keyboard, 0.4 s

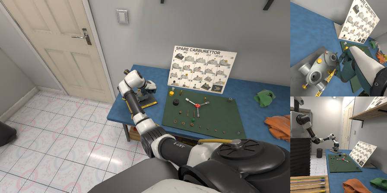R 19 595 533, 0 100 -1, 76 1 65, 1, tips 17 34 106, 18 58 108, 6 43 73, -9 40 65, -21 39 59. Base. Head -26 49. Camera 694, 0 76 65, 100 0 0

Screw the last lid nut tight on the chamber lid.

> d1 q8 x1 thumb 1 1 -2 index 1 -2 -2 middle 0 0 -2 ring 0 0 -1 little 0 0 -1
